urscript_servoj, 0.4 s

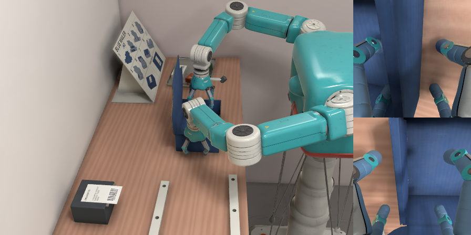R joints 93 43 -86 94 97 -79 24, 474 -133 970, 1 -2 -100, 73 69 -1, 98, tips 0 -55 123, 57 0 124, 0 56 123, -56 0 123. L joints 80 43 -79 92 96 -65 15, 482 91 921, 0 -30 -96, -69 70 -21, 77, tips 0 46 122, 45 0 122, 0 -45 122, -44 0 122. Torso joints 459. Base. Camera 411 1330 1928, 9 -81 -58, -100 -8 -4
servoj([1.6173, 0.7586, -1.5062, 1.6409, 1.6958, -1.3860, 0.4269]) # right
rq_move(58) # right
set_thumb([0.000, -0.055, 0.123]) # right
set_index([0.057, 0.000, 0.124]) # right
set_middle([0.000, 0.056, 0.123]) # right
set_ring([-0.056, 0.000, 0.123]) # right
servoj([1.3945, 0.7526, -1.3862, 1.5999, 1.6716, -1.1343, 0.2635]) # left
rq_move(99) # left
set_thumb([0.000, 0.046, 0.122]) # left
set_index([0.045, 0.000, 0.122]) # left
set_middle([0.000, -0.045, 0.122]) # left
set_ring([-0.044, 0.000, 0.122]) # left
set_torso([0.459])
set_base([0.000, 0.000, 0.0000])

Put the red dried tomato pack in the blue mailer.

servoj([1.6466, 0.9306, -1.4510, 1.7290, 1.7714, -1.4413, 0.4392]) # right
rq_move(57) # right
set_thumb([0.000, -0.056, 0.123]) # right
set_index([0.055, 0.000, 0.123]) # right
set_middle([0.000, 0.055, 0.124]) # right
set_ring([-0.055, 0.000, 0.123]) # right
servoj([1.4270, 0.7252, -1.4109, 1.5872, 1.6534, -1.1788, 0.2948]) # left
rq_move(95) # left
set_thumb([0.000, 0.046, 0.123]) # left
set_index([0.047, 0.000, 0.122]) # left
set_middle([0.000, -0.047, 0.123]) # left
set_ring([-0.046, 0.000, 0.123]) # left
